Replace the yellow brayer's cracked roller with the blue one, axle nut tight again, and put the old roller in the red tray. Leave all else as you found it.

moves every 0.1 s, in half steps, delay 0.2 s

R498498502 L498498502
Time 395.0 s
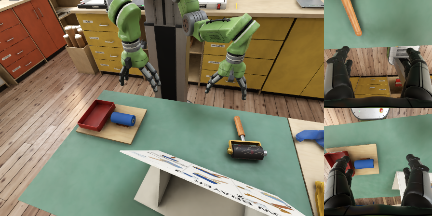C547 R471599379500600500594500465126t518426647i518574647m482574647r482426647e449552452 L559618381500600500406500535126t518574647i518426647m482426647r482574647e532573451

hold
R497502503
R490506502498498500500
R484510502496498501500
R480512502496496499500
R474516502494496499500
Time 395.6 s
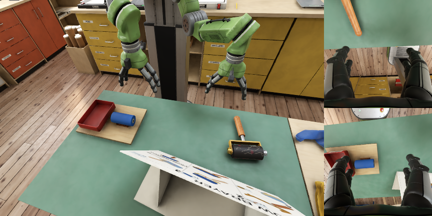C547 R469601379499600499594500466126t518426647i518574647m482574647r482426647e448553453 L559618381500600500406500535126t518574647i518426647m482426647r482574647e532573451

R468520503492496502500
R466524504492496502500
R460526505492494500500
R456528506490492500500
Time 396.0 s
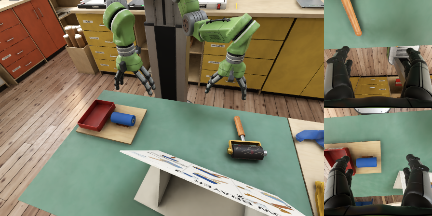C547 R463605379499600494595499469126t518426647i518574647m482574647r482426647e445557457 L559618381500600500406500535126t518574647i518426647m482426647r482574647e532573451

R448530507487492505500
R429536504483492514500
R406540492480492529500e486526538
R390540486479490542500e489522535
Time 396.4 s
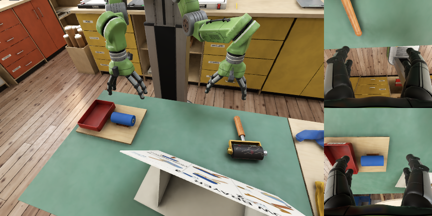C547 R451612379496599484597500475126t518426647i518574647m482574647r482426647e442563465 L559618381500600500406500535126t518574647i518426647m482426647r482574647e532573451

R385534483479486552500e491520533
R385526483478482558500e493522534
R392514483479478560500
R400502485481472562500
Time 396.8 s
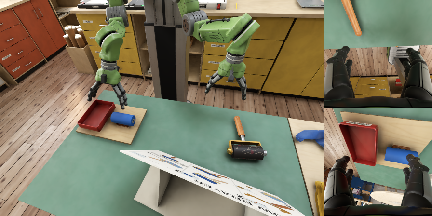C547 R425620375465588468594531483126t518426647i518574647m482574647r482426647e439567472 L559618381500600500406500535126t518574647i518426647m482426647r482574647e532573451

R413494489483466563500
R430490489486462565500e494520548
R451488491488456566500e495516550
R476490493492450565500e495516552
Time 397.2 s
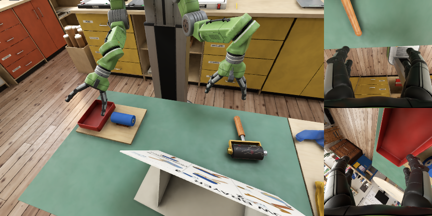C547 R406619372441561448573569498126t518426647i518574647m482574647r482426647e438573481 L559618381500600500406500535126t518574647i518426647m482426647r482574647e532573451

R504492491496444562500
R527488484495442550500
R542486476489444531500
R549478471483448514500
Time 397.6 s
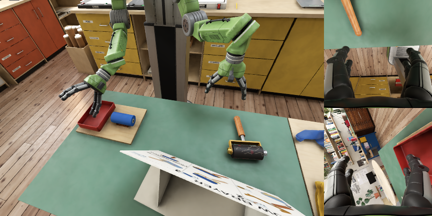C547 R405616368446534423534593517126t518426647i518574647m482574647r482426647e437576491 L559618381500600500406500535126t518574647i518426647m482426647r482574647e532573451

R551466472479452505500
R554456476474452502500
R558452485474450502500
R562446492475450506500
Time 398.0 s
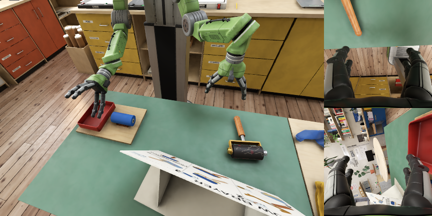C547 R417609361476518405521597513126t518426647i518574647m482574647r482426647e438579496 L559618381500600500406500535126t518574647i518426647m482426647r482574647e532573451

R570440493475448518500
R580434482476442540500
R587438478480440558500
R587456485484440565500
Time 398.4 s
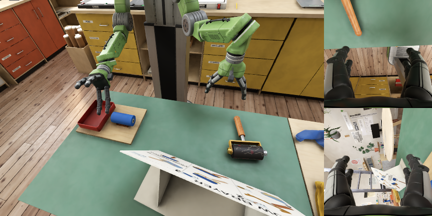C547 R433596359513501401503600501126t518426647i518574647m482574647r482426647e438581495 L559618381500600500406500535126t518574647i518426647m482426647r482574647e532573451

R577480497488440566500
R563502508493442569500
R545520517497446568500
R526532523503450567500
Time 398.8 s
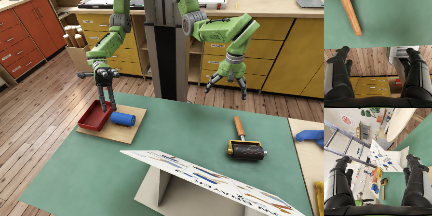C547 R451592358551509415457589484126t518426647i518574647m482574647r482426647e436580486 L559618381500600500406500535126t518574647i518426647m482426647r482574647e532573451

R507542529507452566500
R485548532510456565500
R467550536514460562500
R449546538517464560500
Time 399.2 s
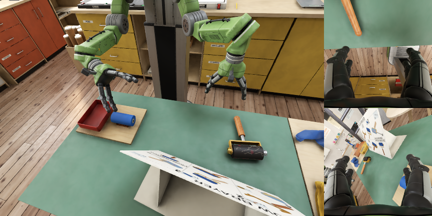C547 R453602364565541436429562467126t518426647i518574647m482574647r482426647e434577478 L559618381500600500406500535126t518574647i518426647m482426647r482574647e532573451

R437542539519466557500
R427534539520470555500e486486466
R419526541522474552500e487488470
R415516540522478551500e488484472
